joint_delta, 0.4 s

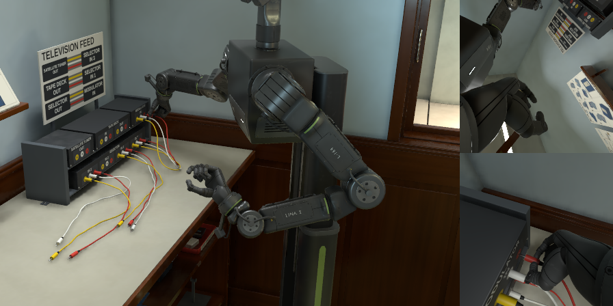R joints -5 58 36 47 38 -61 86, 295 -802 140, 57 4 -82, -51 -77 -39, 2, tips 15 27 90, 16 47 92, 5 37 57, -8 35 50, -18 34 46. L joints -49 10 1 126 -24 59 -43, 286 155 291, 91 3 41, 17 89 -43, 11, tips 14 -23 91, 14 -56 92, 6 -37 63, -8 -34 56, -18 -33 50. Torso joints 843. Base. Camera 481 1547 892, -20 -91 -36, -98 20 3

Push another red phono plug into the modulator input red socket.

R515504489487499503497498t500503499i500497498m500500500l501500499 Lt500501500i500500500m500500500r500500499l501500499
